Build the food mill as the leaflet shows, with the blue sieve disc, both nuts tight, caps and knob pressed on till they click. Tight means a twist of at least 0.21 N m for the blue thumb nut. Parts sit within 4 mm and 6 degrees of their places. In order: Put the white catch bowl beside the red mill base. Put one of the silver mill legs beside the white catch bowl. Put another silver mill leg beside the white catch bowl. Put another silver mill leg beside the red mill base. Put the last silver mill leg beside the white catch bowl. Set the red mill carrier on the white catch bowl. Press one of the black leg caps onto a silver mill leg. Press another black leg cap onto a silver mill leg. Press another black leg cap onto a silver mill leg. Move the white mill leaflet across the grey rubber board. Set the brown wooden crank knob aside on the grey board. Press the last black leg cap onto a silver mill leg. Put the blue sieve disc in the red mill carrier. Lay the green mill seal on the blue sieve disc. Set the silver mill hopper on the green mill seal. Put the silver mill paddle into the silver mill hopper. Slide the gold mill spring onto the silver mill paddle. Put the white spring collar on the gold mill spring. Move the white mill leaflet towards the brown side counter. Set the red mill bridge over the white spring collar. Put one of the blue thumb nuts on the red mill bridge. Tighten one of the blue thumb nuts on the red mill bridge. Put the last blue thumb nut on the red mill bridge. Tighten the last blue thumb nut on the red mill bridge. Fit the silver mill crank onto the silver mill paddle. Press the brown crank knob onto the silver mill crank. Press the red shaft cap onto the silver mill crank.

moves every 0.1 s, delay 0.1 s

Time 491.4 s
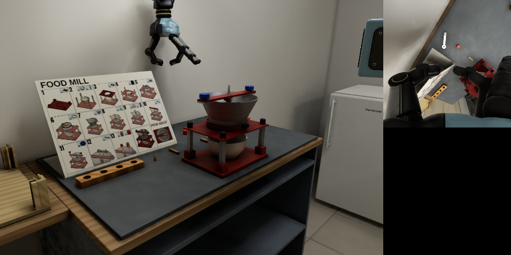C517 R475527544504600499598496480026t500474658i530623659m500523660r470625657e521411451

R499516505501504500500
R498520504500503500500
R498526503
R500529501
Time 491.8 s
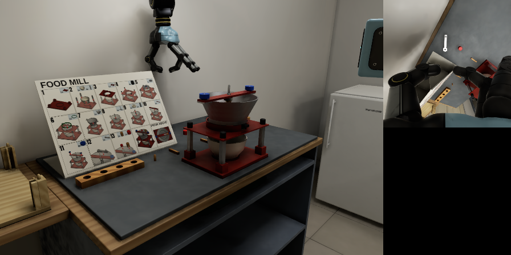C517 R474536546504600499597496476026t500474658i530623659m500523660r470625657e520417454

R501527500
R500526499
R500526500
R501527500
